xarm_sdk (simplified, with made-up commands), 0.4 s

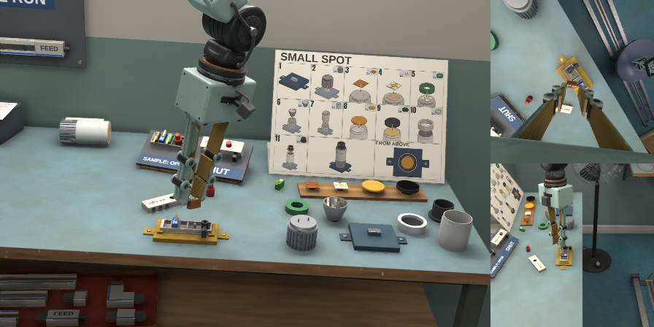R 514 672 89, -20 -2 -98, -67 -72 15, 33. Camera 612 -471 688, 0 91 -42, 100 2 6
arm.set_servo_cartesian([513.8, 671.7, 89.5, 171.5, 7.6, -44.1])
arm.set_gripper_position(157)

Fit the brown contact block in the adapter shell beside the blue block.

arm.set_servo_cartesian([482.4, 652.7, 87.5, 175.5, 19.0, -12.9])
arm.set_gripper_position(140)
